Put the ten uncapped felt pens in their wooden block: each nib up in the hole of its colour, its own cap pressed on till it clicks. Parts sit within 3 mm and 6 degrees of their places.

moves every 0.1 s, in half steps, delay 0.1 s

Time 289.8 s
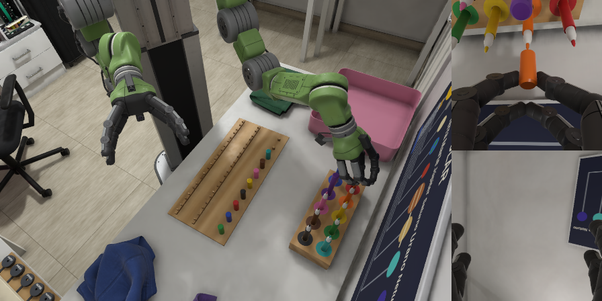C553 R455611342533521408593510535126t518426647i518574647m482574647r482426647e407658440 L577668353544581461566500575010t518513646i518488646m482494644r482505644e518649440

L497516499503500501500
L498526501
L498530501t500494498i500509497m500506498r500494498
L498526501t500501500i500501500m500501500r500499500
L498520501i500499500m500499500r500501500
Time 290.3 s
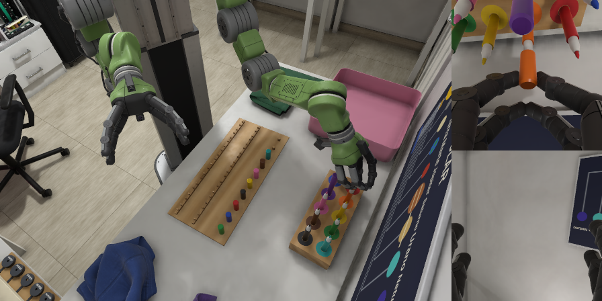C553 R455611342533521408593510535126t518426647i518574647m482574647r482426647e407658440 L577673352544582463566499575010t518514646i518488646m482494644r482505644e517650440

L499514503t500501500i500499500m500498500r500501500
L499508503t500501499i500498499m500498499r500502499
L499500503t500502500i500498500m500497500r500503500
L499488503t500505500i500495500m500492501r500509501
L499472503m500491502r500510502
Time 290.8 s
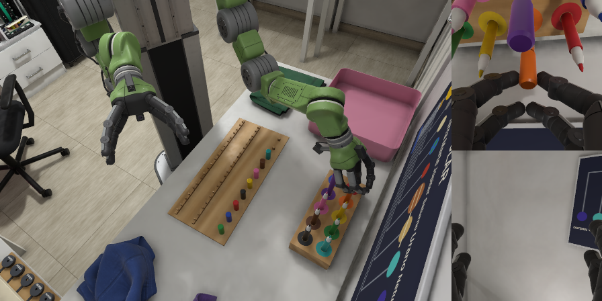C553 R455611343533521408593510535126t518426647i518574647m482574647r482426647e407658440 L577677352544582462566499575016t518517646i518485646m482490644r482508644e517651441

L499466503t500496501i500504501m500500503r500500503
L498472501t500496501i500504501m500501502r500499502
L498484501t500495500i500505500r500497501
Lt500494500i500506500m500505500r500494500
L499498503t500494500i500506500m500505500
